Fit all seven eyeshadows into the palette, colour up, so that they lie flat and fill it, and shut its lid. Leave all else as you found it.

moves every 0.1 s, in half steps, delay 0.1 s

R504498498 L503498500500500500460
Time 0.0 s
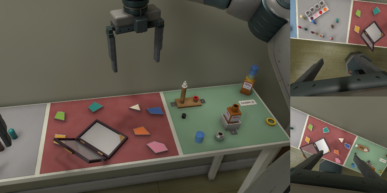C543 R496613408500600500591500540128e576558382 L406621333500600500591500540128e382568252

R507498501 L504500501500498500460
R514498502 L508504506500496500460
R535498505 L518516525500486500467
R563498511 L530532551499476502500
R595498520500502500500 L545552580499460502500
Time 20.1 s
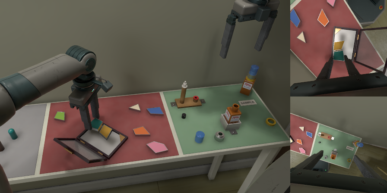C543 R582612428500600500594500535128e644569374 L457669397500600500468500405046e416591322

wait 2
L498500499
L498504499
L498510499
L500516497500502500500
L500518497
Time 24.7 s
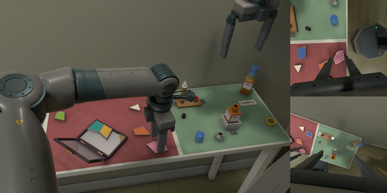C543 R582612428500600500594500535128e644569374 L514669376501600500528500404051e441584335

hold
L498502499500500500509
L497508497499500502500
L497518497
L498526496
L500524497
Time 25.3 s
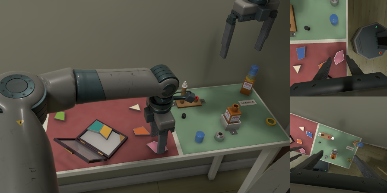C543 R582612428500600500594500535128e644569374 L514670376500600499528499404060e441585336

L500518497
L498510499
hold
hold
hold
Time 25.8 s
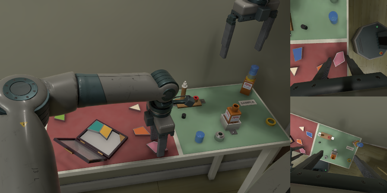C543 R582612428500600500594500535128e644569374 L514674376500600499528499404060e441587336

hold
L500498497502500501482
hold
hold
hold
L500490497
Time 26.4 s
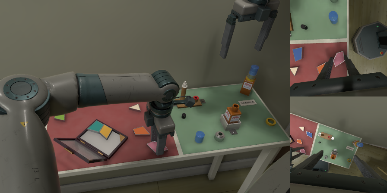C543 R582612428500600500594500535128e644569374 L514674376499600500528500404046e441587336

L500474497
L494458498501504498500
L484448500501512498500
L459452505498532499500
L426468514498562499500e450498476
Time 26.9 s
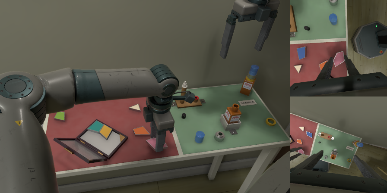C543 R582612428500600500594500535128e644569374 L513668376500600500524500403046e440584335

L391484521498588499500e426530470
L369496526500606500500e411550462
L360498527500612500500
L367498525502608501500
L384498520502596501500
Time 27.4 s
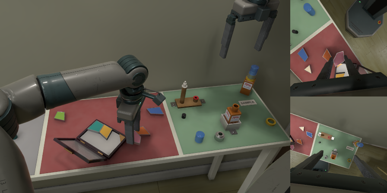C543 R582612428500600500594500535128e644569374 L491665381501600499463500407046e426589329

L416498513502570501500
L450500507500544500500
L477504502
L492512501
L496516499
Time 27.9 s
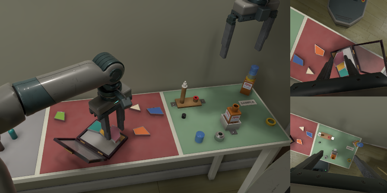C543 R582612428500600500594500535128e644569374 L478666383500600499430500428046e417593324

L498516499502500501500
L500512497
L500504497
hold
L500498497
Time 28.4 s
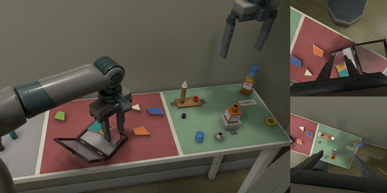C543 R582612428500600500594500535128e644569374 L477669384500600500430500428046e417594324

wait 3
L498500499
L498504499500500497500
L498510499
L500514497
L500518497
L500516497
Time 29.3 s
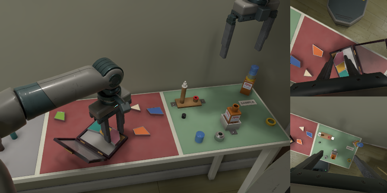C543 R582612428500600500594500535128e644569374 L477670384501600500430500428046e417596324

L500512497
L500506500502498501500
Le506500505
L500500500500496500500
L500498500500498500500
